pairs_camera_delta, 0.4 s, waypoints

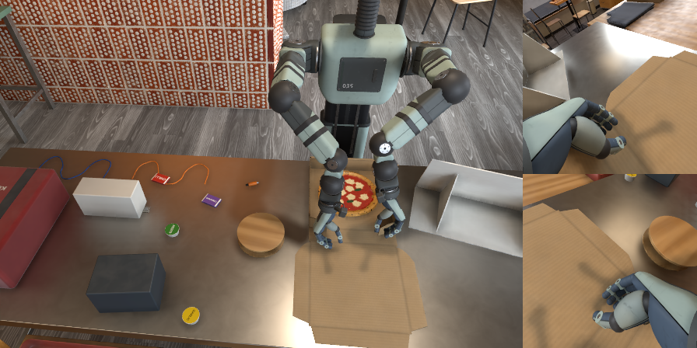R 223 209 1172, 57 76 32, -81 47 35, 22, tips 13 22 105, 17 57 106, 4 56 106, -10 56 102. L 360 171 1141, -40 81 43, -91 -41 -8, 21, tips 13 -23 104, 18 -55 105, 3 -57 105, -10 -56 102. Base. Camera 1016, -4 -71 -71

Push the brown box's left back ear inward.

R: position x=+0 y=+9 z=+10 rotation rx=-0.3 ry=-0.4 rz=-0.2 grip=-2 thumb thumb_x=+0 thumb_y=+1 thumb_z=+0 index index_x=+0 index_y=-2 index_z=+0 middle middle_x=-1 middle_y=+0 middle_z=+0 ring ring_x=-1 ring_y=+1 ring_z=+0 | L: position x=+0 y=-6 z=+26 rotation rx=-0.1 ry=+0.0 rz=+0.0 grip=-5 thumb thumb_x=+0 thumb_y=+1 thumb_z=+0 index index_x=+0 index_y=+0 index_z=+0 middle middle_x=+0 middle_y=+0 middle_z=+0 ring ring_x=+0 ring_y=+1 ring_z=+0 | base forward=+0 left=+0 turn_left=+0.0
